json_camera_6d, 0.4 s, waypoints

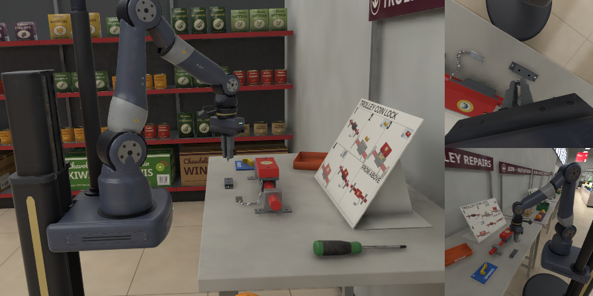R 18 20 1327, 4 97 23, -72 -13 68, 9. Base. Camera 432, -4 -97 -23
{"arm": {"position": [0.018, 0.020, 1.327], "rotation": [-0.688, 0.195, -0.699, -0.724, -0.134, 0.676], "gripper": 0.009}, "base": [0.000, 0.000, 0.000]}

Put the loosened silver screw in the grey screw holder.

{"arm": {"position": [0.018, 0.078, 1.344], "rotation": [-0.716, 0.190, -0.672, -0.697, -0.142, 0.703], "gripper": 0.000}, "base": [0.000, 0.000, 0.000]}
